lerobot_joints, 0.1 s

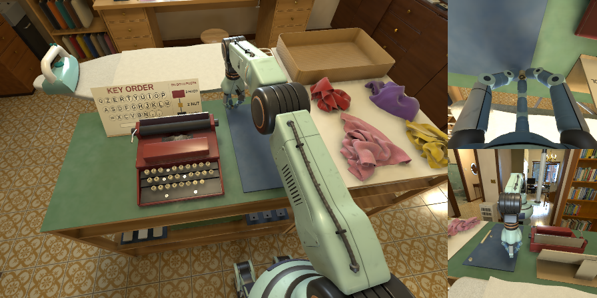R joints -6 65 33 -1 74 -64, 682 76 892, 0 0 -100, 33 94 0, 14, tips 0 -15 147, 13 7 147, -13 7 147. Torso joints 277. Base. Head -8 56. Camera 43 200 1515, 55 -8 -83, -14 -99 0
{"j1.pos": -6.3, "j2.pos": 64.7, "j3.pos": 33.1, "j4.pos": -1.1, "j5.pos": 74.5, "j6.pos": -64.2, "grip.pos": 10, "thumb_x.pos": 0.0, "thumb_y.pos": -15.3, "thumb_z.pos": 146.7, "index_x.pos": 12.7, "index_y.pos": 7.2, "index_z.pos": 147.0, "middle_x.pos": -12.7, "middle_y.pos": 6.9, "middle_z.pos": 146.9, "t1.pos": 277.2, "forward.pos": 0.0, "left.pos": 0.0, "turn_left.pos": 0.0, "pan.pos": -7.9, "tilt.pos": 56.1}

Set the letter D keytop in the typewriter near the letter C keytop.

{"j1.pos": -6.5, "j2.pos": 61.6, "j3.pos": 33.2, "j4.pos": -1.0, "j5.pos": 77.7, "j6.pos": -65.8, "grip.pos": 0, "thumb_x.pos": 0.0, "thumb_y.pos": -14.2, "thumb_z.pos": 146.7, "index_x.pos": 9.9, "index_y.pos": 5.6, "index_z.pos": 145.6, "middle_x.pos": -9.9, "middle_y.pos": 5.3, "middle_z.pos": 145.5, "t1.pos": 277.2, "forward.pos": 0.2, "left.pos": 0.2, "turn_left.pos": 0.0, "pan.pos": -7.9, "tilt.pos": 56.0}
